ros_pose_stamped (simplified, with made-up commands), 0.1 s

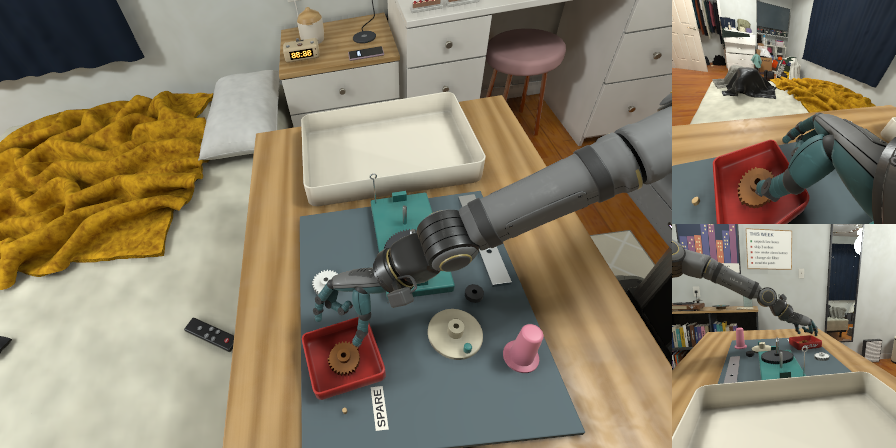R 723 194 75, 39 46 -80, 77 -64 1, 41, tips 13 3 104, 13 75 105, 5 37 62. Base. Camera 669 484 634, 6 -66 -75, -99 7 -14
pose: {position: {x: 0.7229, y: 0.1943, z: 0.0749}, orientation: {x: -0.859, y: -0.402, z: -0.290, w: 0.130}}
gripper: {position: 0.0406}
thumb: {thumb_x: 0.0126, thumb_y: 0.0026, thumb_z: 0.1045}
index: {index_x: 0.0126, index_y: 0.0750, index_z: 0.1053}
middle: {middle_x: 0.0052, middle_y: 0.0365, middle_z: 0.0619}
base: {forward: 0.0000, left: 0.0000, turn_left: 0.000}

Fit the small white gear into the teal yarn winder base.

pose: {position: {x: 0.7289, y: 0.1470, z: 0.0722}, orientation: {x: -0.885, y: -0.315, z: -0.325, w: 0.108}}
gripper: {position: 0.0397}
thumb: {thumb_x: 0.0129, thumb_y: 0.0031, thumb_z: 0.1045}
index: {index_x: 0.0127, index_y: 0.0748, index_z: 0.1053}
middle: {middle_x: 0.0052, middle_y: 0.0366, middle_z: 0.0620}
base: {forward: 0.0001, left: 0.0002, turn_left: 0.000}
